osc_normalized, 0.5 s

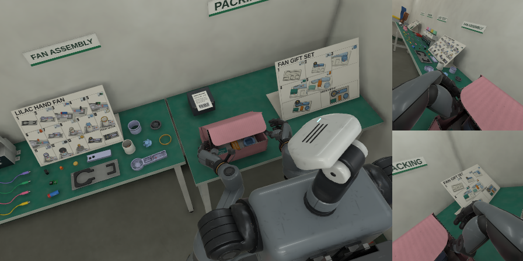R 535 -129 922, 75 44 -50, 51 -86 1, 33, tips 16 22 124, 26 72 125, 6 72 124, -15 72 121. L 547 134 900, 83 -34 -44, -38 -92 -1, 1, tips 17 -38 122, 24 -56 125, 6 -54 123, -13 -52 120. Base. Camera -144 267 2004, 58 -7 -81, -26 -96 -10

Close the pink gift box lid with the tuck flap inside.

[-0.048, -0.168, 0.170, -0.257, 0.242, 0.428, -0.84, 0.006, -0.133, 0.002, 0.016, 0.135, 0.001, 0.000, 0.131, 0.001, -0.014, 0.130, 0.000, 0.000, 0.000, 0.000, 0.000, 0.000, 0.000, 1.00, 0.000, 0.000, 0.000, 0.000, 0.000, 0.000, 0.000, 0.000, 0.000, 0.000, 0.000, 0.000, 0.000, 0.000, 0.000]
